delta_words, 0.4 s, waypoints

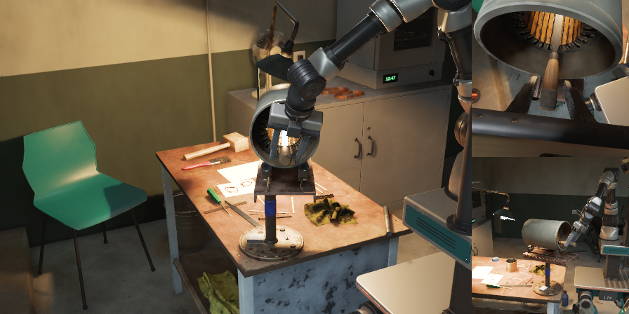R 110 517 1299, -14 87 47, 98 20 -8, 56. Camera 868, -2 37 93, 100 4 0

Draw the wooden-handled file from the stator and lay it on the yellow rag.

R right 0 close 56
